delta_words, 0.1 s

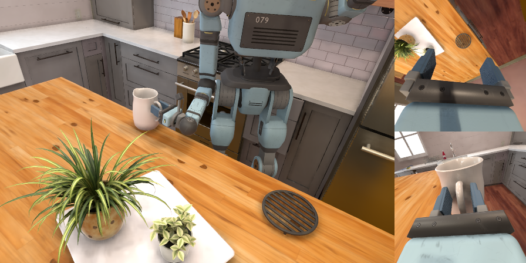R -134 561 997, -81 -14 57, 58 0 81, 40. L 269 41 807, 0 100 0, 100 0 1, 94. Camera 684, 4 56 83, 100 -7 0

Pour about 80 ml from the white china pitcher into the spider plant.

R right 0 tipaway 0 close 40 L right 0
